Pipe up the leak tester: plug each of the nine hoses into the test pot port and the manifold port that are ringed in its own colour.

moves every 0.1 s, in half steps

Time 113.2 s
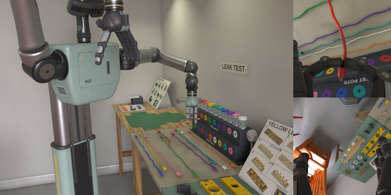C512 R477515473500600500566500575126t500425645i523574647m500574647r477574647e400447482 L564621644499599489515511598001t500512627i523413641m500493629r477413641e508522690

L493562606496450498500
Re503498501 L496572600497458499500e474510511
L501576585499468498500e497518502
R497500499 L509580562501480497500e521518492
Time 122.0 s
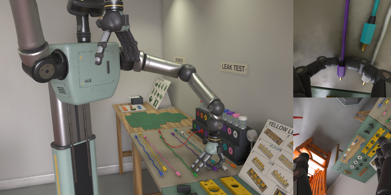C512 R477515473500600500566500575126t500425645i523574647m500574647r477574647e400446482 L578662567496600498596505529008t500515628i523397629m500489631r477397629e554546621

L493508500t500496498i500503502m500510494r500502502
L493506500t500492495i500506505m500516489r500506505
L493496500t500490495i500506505m500517488r500508506
L496484500t500489495i500506505m500517489r500507506
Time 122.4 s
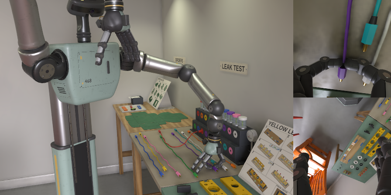C512 R477515473500600500566500575126t500425645i523574647m500574647r477574647e400446482 L578663567495600498596505529002t500513626i523402633m500493628r477403634e554546621

L498470501i500506505r500506505
L498458501t500489495i500507505m500517489r500507505
L497452499t500489495i500507505m500518489
L496450500i500504503r500503502
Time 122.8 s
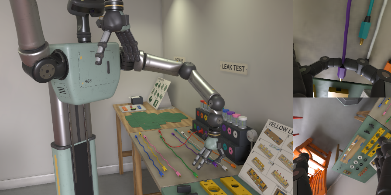C512 R477515473500600500566500575126t500425645i523574647m500574647r477574647e400446482 L578655567495600498596505529001t500512627i523410639m500493629r477412641e554542624

L497456499t500489494i500504502m500519488r500499499
L497466499t500488494i500501501m500519487
L498480501
Li500502501
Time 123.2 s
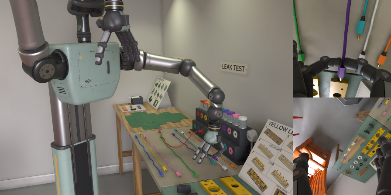C512 R477515473500600500566500575126t500425645i523574647m500574647r477574647e400446482 L578648567495600498596505529001t500512627i523412640m500493630r477415643e555539627

L497498499t500488493i500501500m500520486
hold
Li500502501
L498494501i500505502
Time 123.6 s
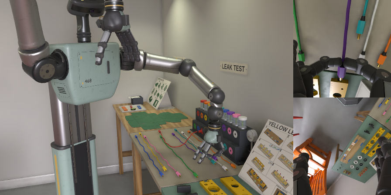C512 R477515473500600500566500575126t500425645i523574647m500574647r477574647e400446482 L578648567495600498596505529001t500511628i523414641m500493630r477416643e555539627

L499480503500496500500
L501462506500492500500i500504502
L504436511500484500500i500505502
L506416518499474503500
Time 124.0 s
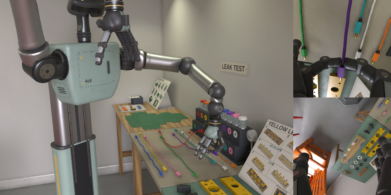C512 R477515473500600500566500575126t500425645i523574647m500574647r477574647e400446482 L579640568495600498593505535001t500511628i523419644m500493630r477416643e554536630

L505398532498460504500
L500390551498452504500e487448564
L489410581498450504500e472450586
L479438605498448504500e455470605
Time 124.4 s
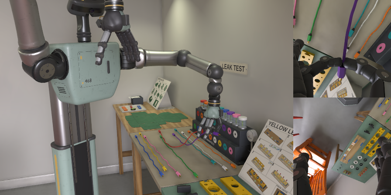C512 R477515473500600500566500575126t500425645i523574647m500574647r477574647e400446482 L579619580495600493576508564001t500511628i523423645m500493630r477416643e550526646

L473468623497446502500
L469490628497448502500
L469506628497450502500
L471516628497448502500
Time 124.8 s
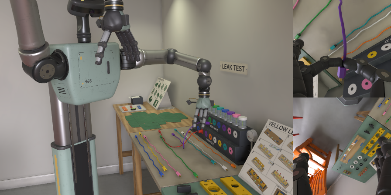C512 R477515473500600500566500575126t500425645i523574647m500574647r477574647e400447482 L573615608497599489544512589001t500511628i523423645m500493630r477416643e533525672

L475528624497448502500
L480538623496448500500
L484548619496450500500
L488558614497450499500
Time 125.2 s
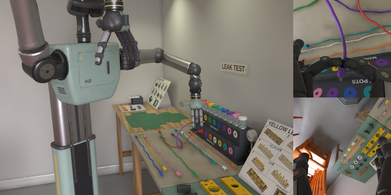C512 R477515473500600500566500575126t500425645i523574647m500574647r477574647e400447482 L568624634501599485506515599001t500511628i523423645m500493630r477416643e514523687

L495570610496456498500
L501576599496466498500
L508578569499480498500
L518576538
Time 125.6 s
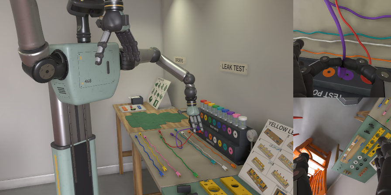C512 R477515473500600500566500575126t500425645i523574647m500574647r477574647e400447482 L569641655506598483480517596001t500511628i523423645m500493630r477416643e510523689

L519560517
L513540506
L504518502
L498502501
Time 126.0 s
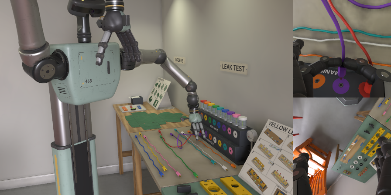C512 R477515473500600500566500575126t500425645i523574647m500574647r477574647e400447482 L573651658506598484480517597001t500511628i523423645m500493630r477416643e517525685

hold
hold
hold
hold
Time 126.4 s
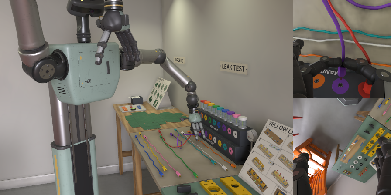C512 R477515473500600500566500575126t500425645i523574647m500574647r477574647e400447482 L572651658506598484480517597001t500511628i523423645m500493630r477416643e517525685

L499498498
L498498497
hold
hold
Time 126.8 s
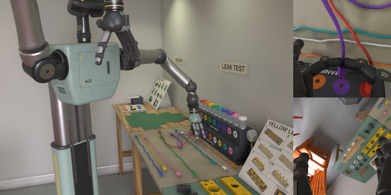C512 R477515473500600500566500575126t500425645i523574647m500574647r477574647e400447482 L572651657506598484480517597001t500511628i523423645m500493630r477416643e518525684

hold
hold
L509496504
L521496508
